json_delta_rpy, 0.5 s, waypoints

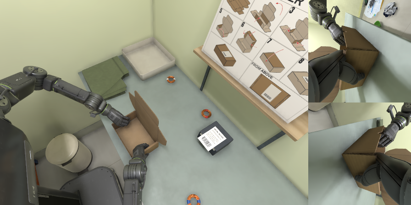R 477 -27 820, 59 -1 -81, -10 99 -8, 4, tips 10 33 103, 17 50 104, 3 50 104, -11 49 102, -23 49 92. L 449 184 824, 57 5 -82, -13 99 -3, 4, tips 11 -32 103, 17 -49 104, 3 -50 103, -11 -50 101, -24 -51 92. Base. Camera 418 -267 1650, 23 49 -84, 89 -45 -2

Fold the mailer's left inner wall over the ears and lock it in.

{"right": {"position": {"x": 1.6, "y": -0.6, "z": -2.9}, "rotation": {"roll": 0.1, "pitch": -0.1, "yaw": 0.3}, "grip": 0.01, "thumb": {"thumb_x": 4.2, "thumb_y": 27.0, "thumb_z": -14.0}, "index": {"index_x": 0.1, "index_y": -15.1, "index_z": -6.2}, "middle": {"middle_x": 0.5, "middle_y": -5.9, "middle_z": -2.2}, "ring": {"ring_x": 0.7, "ring_y": -4.9, "ring_z": -1.9}, "little": {"little_x": 0.0, "little_y": -0.2, "little_z": 0.0}}, "left": {"position": {"x": 0.3, "y": 1.7, "z": -18.8}, "rotation": {"roll": -0.7, "pitch": -1.0, "yaw": -1.2}, "grip": 0.01, "thumb": {"thumb_x": 2.6, "thumb_y": -10.4, "thumb_z": -3.8}, "index": {"index_x": 0.7, "index_y": 3.0, "index_z": -1.0}, "middle": {"middle_x": 0.0, "middle_y": -1.0, "middle_z": 0.0}, "ring": {"ring_x": 0.3, "ring_y": 1.8, "ring_z": -0.7}, "little": {"little_x": 0.0, "little_y": 0.2, "little_z": 0.0}}, "base": {"forward": 0.0, "left": 0.1, "turn_left": 0.0}}
